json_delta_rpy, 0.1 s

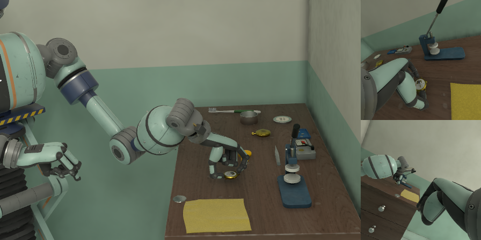R 500 -2 123, 28 49 -83, 63 56 54, 0, tips 21 44 80, 18 46 124, 6 44 75, -10 40 66. L 633 375 26, 23 -4 -97, -19 -98 0, 27, tips 16 -19 107, 16 -76 108, 6 -45 63, -11 -43 56. Camera 1538 -554 680, -71 61 -35, 66 75 -6

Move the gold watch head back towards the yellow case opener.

{"left": {"position": {"x": 4.2, "y": 5.6, "z": -0.6}, "rotation": {"roll": -0.1, "pitch": 0.1, "yaw": 3.6}, "grip": 0.12}}
